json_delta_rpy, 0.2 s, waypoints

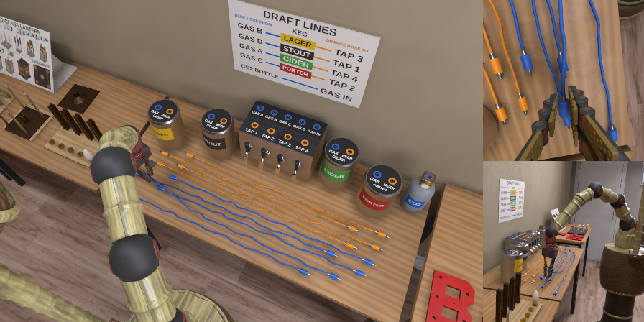R 544 456 854, 1 1 -100, -98 21 -1, 16. Base. Camera -8 -294 2242, 46 26 -85, 41 -91 -6

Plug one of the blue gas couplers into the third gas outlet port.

{"arm": {"position": {"x": 17.5, "y": -31.7, "z": 59.5}, "rotation": {"roll": -3.1, "pitch": 0.9, "yaw": 0.5}, "grip": 0.00}, "base": {"forward": 0.1, "left": -0.1, "turn_left": 0.0}}
